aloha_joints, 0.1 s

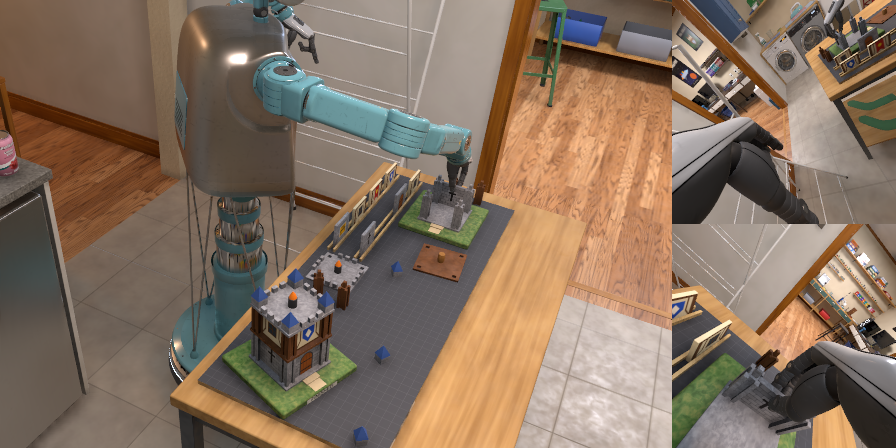R joints 96 53 -113 93 87 -29 1, 551 -247 102, 3 0 -100, 77 64 2, 3, tips 15 36 125, 25 54 126, 6 56 125. L joints -26 51 60 141 85 -91 -4, 288 392 234, 0 0 -100, -92 39 0, 64, tips 15 8 124, 15 -100 126, 6 -43 74. Torso joints 336. Base. Camera -339 -1626 1059, 30 76 -57, 94 -32 7
[-0.461, 0.884, 1.054, 2.457, 1.489, -1.580, -0.063, 0.67, 0.015, 0.008, 0.124, 0.015, -0.100, 0.126, 0.006, -0.043, 0.074, 1.671, 0.928, -1.970, 1.615, 1.518, -0.503, 0.013, 0.03, 0.015, 0.036, 0.125, 0.025, 0.054, 0.126, 0.006, 0.056, 0.125, 0.336, 0.000, 0.000, 0.000]

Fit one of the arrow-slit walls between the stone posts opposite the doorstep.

[-0.461, 0.886, 1.053, 2.456, 1.489, -1.580, -0.062, 0.67, 0.015, 0.007, 0.124, 0.015, -0.101, 0.126, 0.006, -0.043, 0.074, 1.669, 0.928, -1.970, 1.613, 1.518, -0.502, 0.012, 0.00, 0.017, 0.046, 0.122, 0.024, 0.048, 0.124, 0.006, 0.051, 0.123, 0.336, 0.000, 0.000, 0.000]
